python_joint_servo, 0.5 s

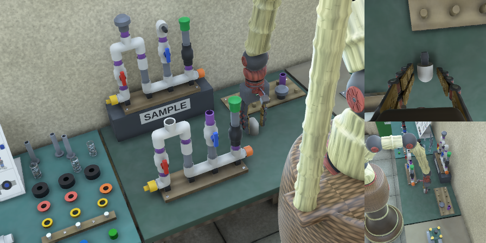R joints 0 42 36 86 0 16 1, 557 0 44, -1 0 -100, -1 -100 0, 54. Torso joints 411. Base. Camera -493 565 1087, 73 -21 -65, -34 -94 -9
arm.servo_j([-0.001, 0.741, 0.631, 1.503, -0.006, 0.276, 0.015])
arm.gripper.move(0.054)
torso.move(0.411)
base.move(0.000, 0.000, 0.000)

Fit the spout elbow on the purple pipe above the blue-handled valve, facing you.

arm.servo_j([-0.002, 0.748, 0.633, 1.499, -0.007, 0.272, 0.018])
arm.gripper.move(0.001)
